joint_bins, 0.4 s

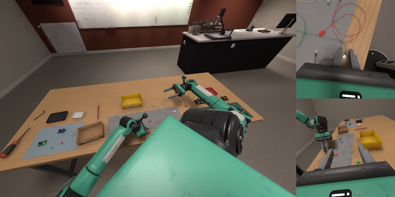R joints -32 53 37 81 -39 90 -96, 372 -594 168, 47 87 -16, 88 -47 0, 69. L joints 38 -11 -76 81 -124 71 -39, 333 -317 24, -27 -51 -81, -89 46 0, 17. Torso joints 744. Camera 107 -66 687, 47 -53 -71, -75 -66 0

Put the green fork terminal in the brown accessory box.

128 128 128 128 128 128 128 160 129 127 127 126 129 129 127 40 128
